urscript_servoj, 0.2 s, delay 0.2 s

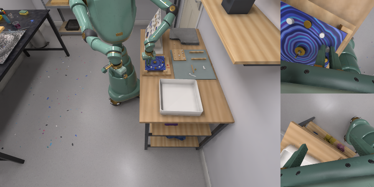R joints 65 3 -32 45 75 -128 -50, 599 -153 1058, 0 0 -100, -89 -45 0, 110. L joints 73 33 -116 98 85 -68 -98, 374 168 876, -1 0 -100, -21 -98 0, 11. Torso joints 470. Base. Camera 1249 -270 1797, -54 22 -82, 39 92 -2
servoj([1.1383, 0.0459, -0.5623, 0.7931, 1.3164, -2.2283, -0.8802]) # right
rq_move(0) # right
servoj([1.2784, 0.5786, -2.0301, 1.7022, 1.4857, -1.1783, -1.7180]) # left
rq_move(230) # left
set_torso([0.470])
set_base([0.000, 0.000, 0.0000])

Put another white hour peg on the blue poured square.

servoj([1.2600, 0.5700, -2.0293, 1.6781, 1.4732, -1.1642, -1.7296]) # left
rq_move(240) # left
